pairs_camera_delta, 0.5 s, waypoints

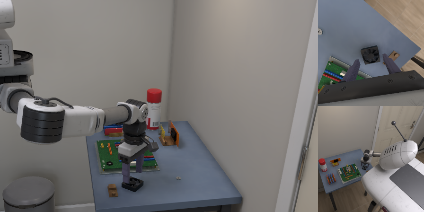R -86 222 1290, -6 93 37, -50 29 -82, 67. Base. Camera 725, 6 -93 -36

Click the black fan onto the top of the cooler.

position x=-1 y=+25 z=+10 rotation rx=-0.7 ry=-0.5 rz=-0.1 | base forward=+0 left=+0 turn_left=+0.0
